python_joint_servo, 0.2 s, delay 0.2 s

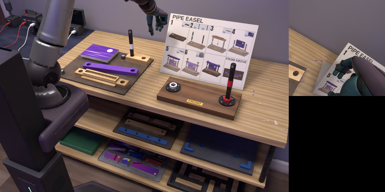R joints 23 31 7 90 2 22 -9, 633 -156 242, 0 0 -100, 98 -19 0, 38, tips 15 21 124, 24 73 125, 6 74 125, -10 40 66, -22 39 60. Torso joints 756. Base. Camera -499 -653 847, 69 35 -63, 42 -91 -4
arm.servo_j([0.404, 0.545, 0.121, 1.574, 0.038, 0.380, -0.165])
arm.gripper.move(0.038)
arm.move_thumb(0.015, 0.021, 0.124)
arm.move_index(0.024, 0.073, 0.125)
arm.move_middle(0.006, 0.074, 0.125)
arm.move_ring(-0.010, 0.040, 0.066)
arm.move_little(-0.022, 0.039, 0.060)
torso.move(0.756)
base.move(0.000, 0.000, 0.000)

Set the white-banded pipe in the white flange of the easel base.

arm.servo_j([0.292, 0.608, 0.218, 1.508, 0.014, 0.395, -0.222])
arm.move_little(-0.021, 0.039, 0.060)
